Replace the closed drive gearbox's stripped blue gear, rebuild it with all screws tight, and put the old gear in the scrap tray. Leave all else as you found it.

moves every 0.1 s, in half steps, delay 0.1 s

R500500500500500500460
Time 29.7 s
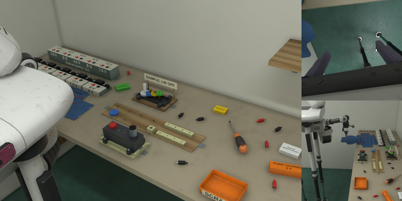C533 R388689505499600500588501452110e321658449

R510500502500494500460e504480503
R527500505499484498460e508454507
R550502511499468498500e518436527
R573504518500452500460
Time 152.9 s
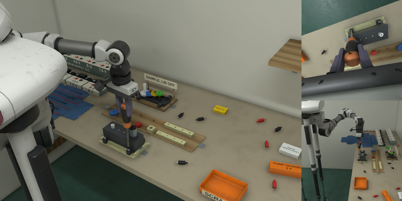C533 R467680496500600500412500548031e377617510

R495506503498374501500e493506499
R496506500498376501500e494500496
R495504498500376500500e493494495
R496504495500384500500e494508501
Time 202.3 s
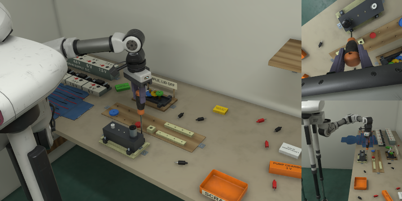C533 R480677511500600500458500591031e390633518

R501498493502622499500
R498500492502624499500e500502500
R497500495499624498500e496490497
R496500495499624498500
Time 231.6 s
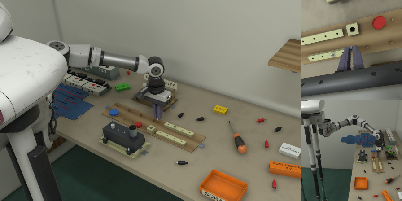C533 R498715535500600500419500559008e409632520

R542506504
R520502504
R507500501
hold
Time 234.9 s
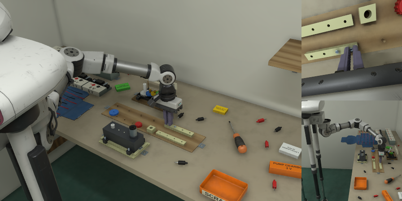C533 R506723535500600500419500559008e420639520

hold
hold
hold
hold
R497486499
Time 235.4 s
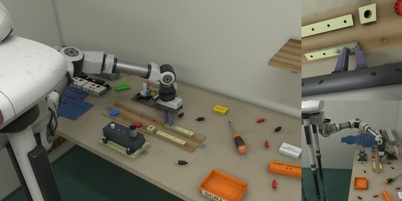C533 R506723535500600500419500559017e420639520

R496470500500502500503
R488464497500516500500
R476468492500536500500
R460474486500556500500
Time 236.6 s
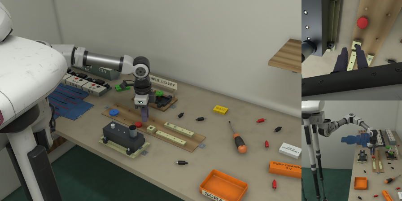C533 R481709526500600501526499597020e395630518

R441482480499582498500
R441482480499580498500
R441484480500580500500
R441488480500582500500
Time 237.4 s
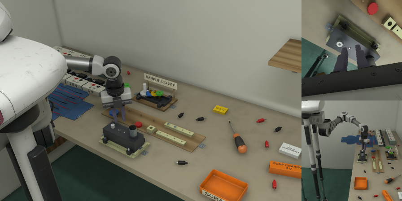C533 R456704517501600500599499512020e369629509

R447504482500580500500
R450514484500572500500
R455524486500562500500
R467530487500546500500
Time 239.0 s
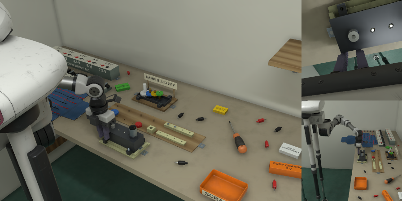C533 R441720512500600500581500441020e354639502

hold
hold
R500500500500500500497
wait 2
R500500500500500500497
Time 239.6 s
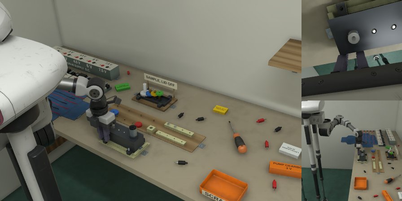C533 R441721513500600500581500441017e354640502

R500500500500500500497
R500500500500500500497
R500500500500500500497
R500500500500500500497
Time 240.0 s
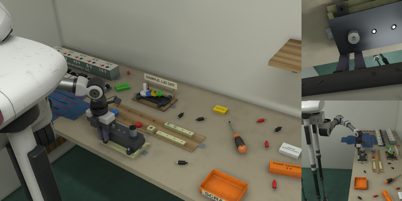C533 R441721513500600500581500441013e354640502

R500500500500500500497
hold
hold
hold
R500500500500500500497
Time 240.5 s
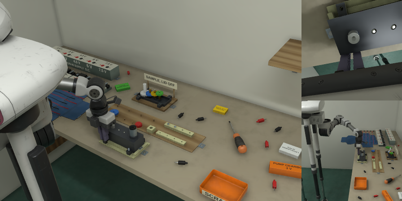C533 R441721513500600500581500441008e354640502

hold
hold
R500488500
R500476500
R498470501
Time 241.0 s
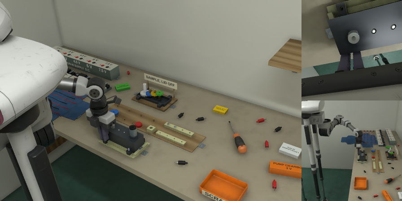C533 R441721513500600500581500441008e354639502

R500468500
R500468500
R500468500
R500470500
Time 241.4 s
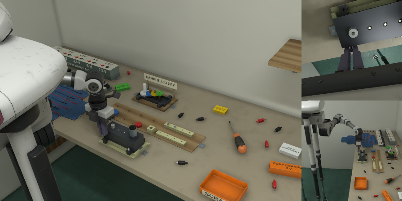C533 R441713513500600500581500441008e353635500

R503470501
R514468502
R529466506
R553474508
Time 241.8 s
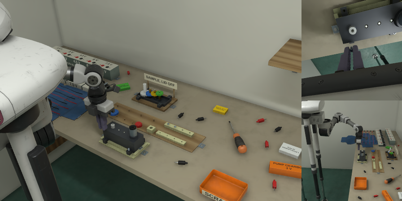C533 R442707513500600500581500441008e353632500

R574484511
R597502513
R613516516
R620524517500500500500
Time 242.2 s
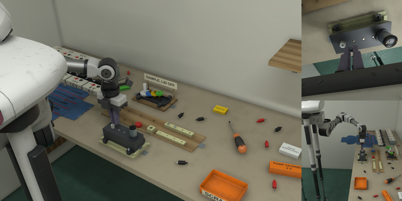C533 R460704515500600500581500441008e373632512

R621524516
R621524516500500500500
R622526518
R622526518
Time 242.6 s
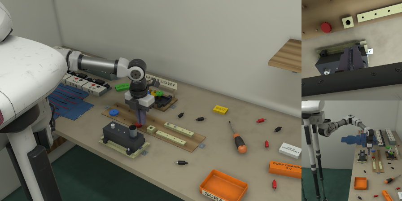C533 R482708519500600500581500441008e393635519

R620526517
R610524515
R596522515
R572516511
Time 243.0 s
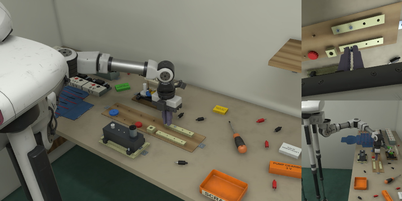C533 R510714523500600500581500441008e423642520

R546510509
R523504506
R506502504
hold
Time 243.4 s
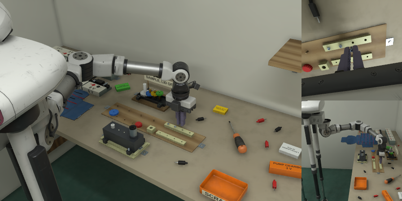C533 R519716524500600500581500441008e429643519

hold
hold
hold
R502502499
R502506499
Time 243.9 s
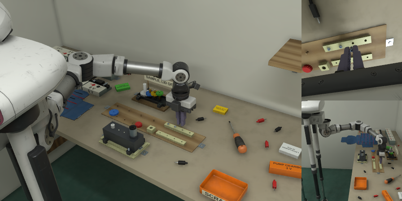C533 R519716524500600500581500441008e429643519

R502510499
R502512499
R501512497
R501510497
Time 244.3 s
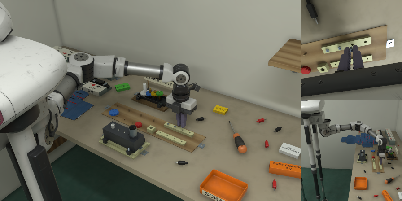C533 R519718524500600500581500441008e429644519

R502510499
R500510500
R500508500
R500506500
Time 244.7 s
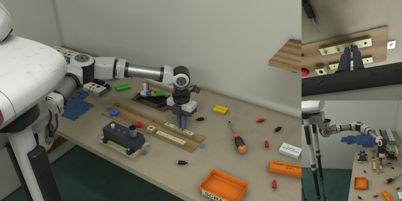C533 R519720524500600500581500441008e430645519

R500506500
R500506500
R500506500
R500508500
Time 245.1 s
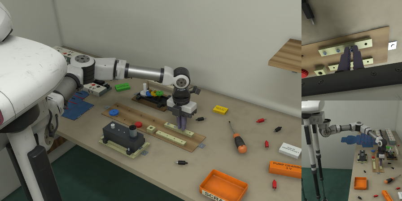C533 R519721524500600500581500441008e430646519

R500510500
R500510500
R500510500
R500510500
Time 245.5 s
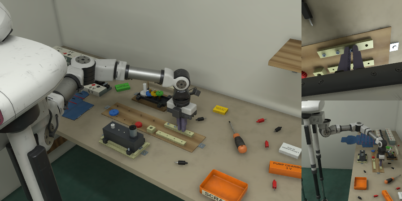C533 R519723524500600500581500441008e430647519

R500500500
hold
hold
hold
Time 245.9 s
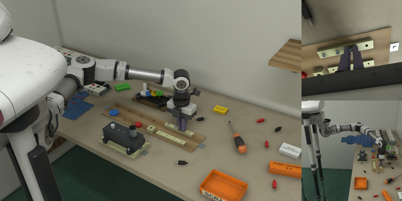C533 R519723524500600500581500441008e430647519

hold
hold
R500500500500500500509
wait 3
R500498500
R499482498
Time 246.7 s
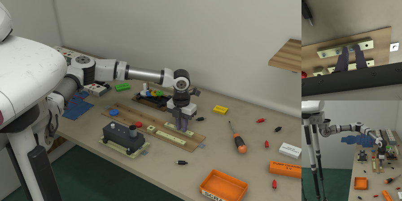C533 R519723524500600500581500441017e430647519

R496468495498500501503
R480466481
R459472462500500500500
R439476439
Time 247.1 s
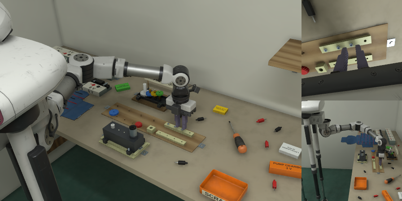C533 R516718521500600500581500441020e425643520

R423480424
R414480415
R411482412
R411482412
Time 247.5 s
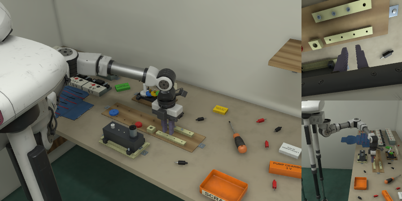C533 R503714507500600500581500441020e414639521

R410484417
R414486437
R418492464500502500500
R419498497
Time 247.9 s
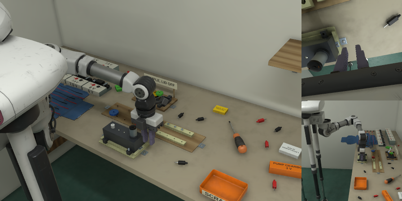C533 R482710490501600500581500441020e396633519

R421504521
R435504527
R457504521
R479502512
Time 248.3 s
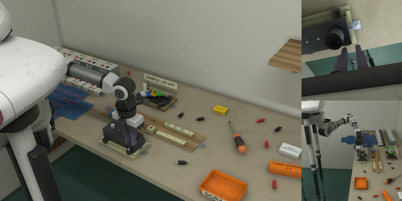C533 R468711492501600500580500440020e382632516

hold
hold
hold
R502516499
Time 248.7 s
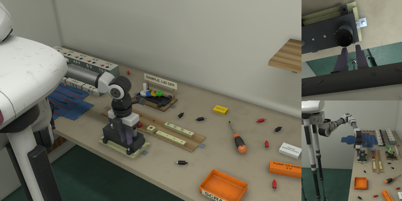C533 R466711494500600500580500440020e379632515

R502530499
R502534499
R499532498
R499528498
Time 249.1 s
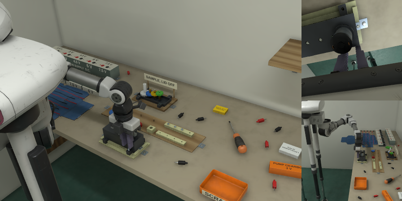C533 R466717494500600500580500440020e380634516

R500522500
R500512500
hold
hold
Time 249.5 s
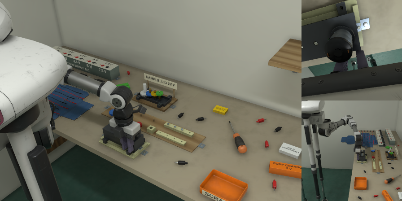C533 R466721494500600500580500440020e381637516

R500500500500500500497
hold
hold
R500500500500500500497
hold
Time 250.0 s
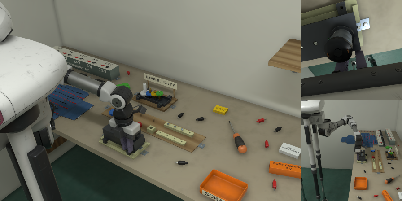C533 R466721494500600500580500440014e381637516

R500500500500500500497
hold
R500500500500500500497
hold
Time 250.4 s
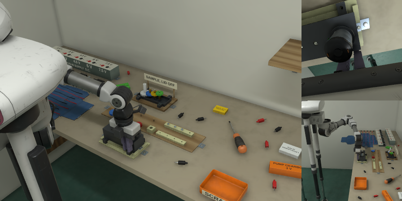C533 R466721494500600500580500440008e381637516

hold
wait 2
R500488500
R501476502
R500468500
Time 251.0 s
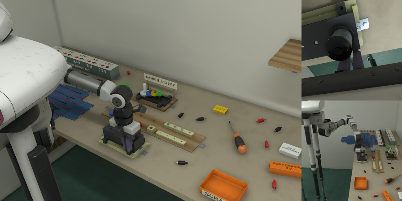C533 R466719494500600500580500440008e381637516

R500468500
R500468500e494490496
R500468500
R499468498
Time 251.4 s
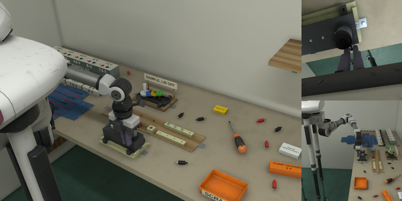C533 R466711494500600500580500440008e380633515

R505470497
R522480485
R542492473
R568500467
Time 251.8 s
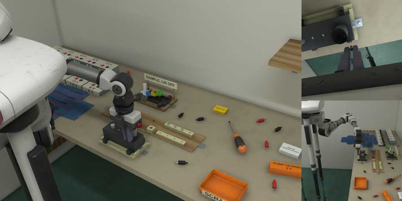C533 R469707492500600500580500440008e381631515

R587504473
R598510505
R602514541
R603518565500500500500
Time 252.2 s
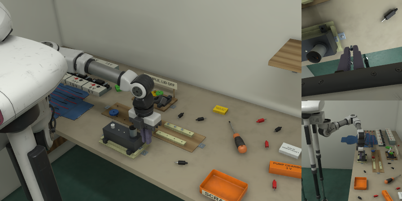C533 R487708490500600500580500440008e401632520

R601520575500500500500
R601522580
R598520579
R592518575
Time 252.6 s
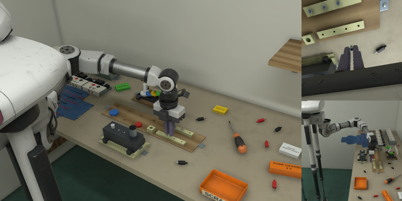C533 R509712506499600500580500440008e419637520

R582518567
R562514550
R541508534
R518502518
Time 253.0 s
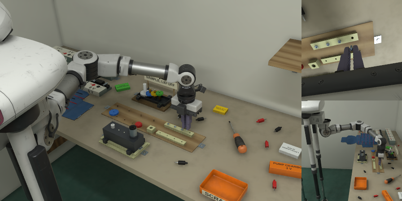C533 R524715517500600500580500440008e434642518

hold
R499500503500500500500
hold
hold
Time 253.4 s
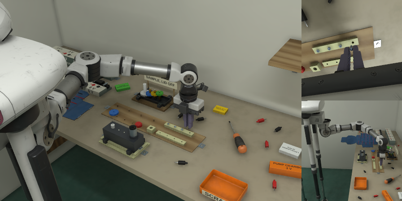C533 R526715519500600500580500440008e436643517

hold
R502504499
R504508498
R503512496
R501512497
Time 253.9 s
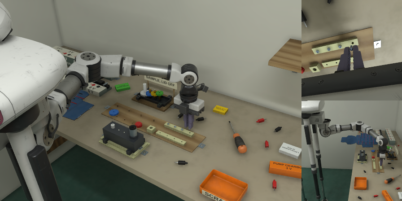C533 R526716519500600500580500440008e436643517

R501510497
R502510499
R502510499
R502510499
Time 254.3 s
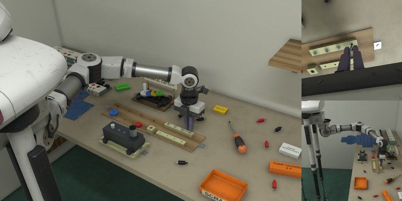C533 R526718518500600500580500440008e437644517

R500508500
R500508500
R500506500
R500506500
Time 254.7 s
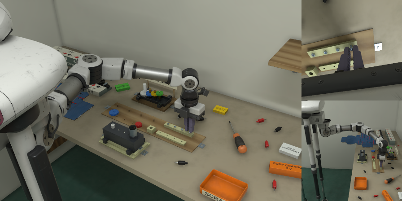C533 R526720518500600500580500440008e437645517

hold
R500504500
R500506500
R500510500
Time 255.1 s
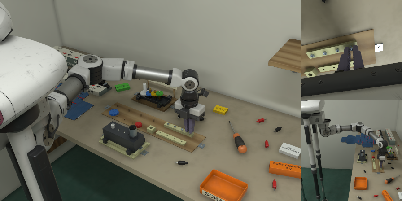C533 R526721518500600500580500440008e437646517

R500510500
R500510500
R500510500
R500500500
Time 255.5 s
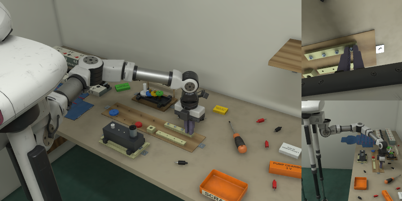C533 R526723518500600500580500440008e438647517

hold
hold
hold
hold
hold
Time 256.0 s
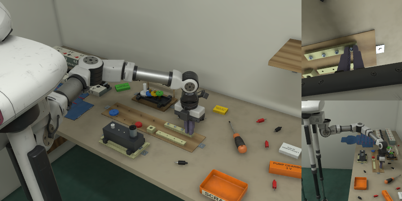C533 R526723518500600500580500440008e438647517

R500500500500500500509
hold
hold
hold
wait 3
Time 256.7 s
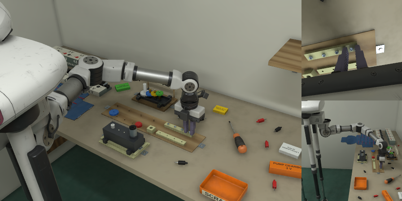C533 R526723518500600500580500440017e437647517

R500488500
R498470501500500500540
R479456499500486500540
R455448495500468500540
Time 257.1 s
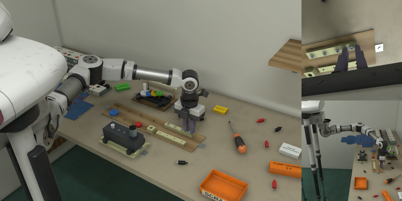C533 R526720518500600500580500440017e437645517

R429442492500450500540
R410438488500436500539
R398438487501428502500
R395436486499426503500
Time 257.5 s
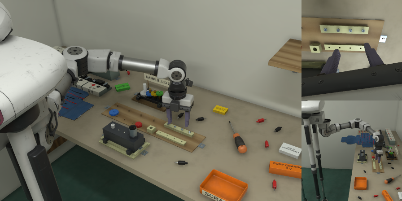C533 R513709517501600500595500470066e423636520

R395438486498426501500
R397444486498426501500
R395462486499426503500
R394482487499424503500
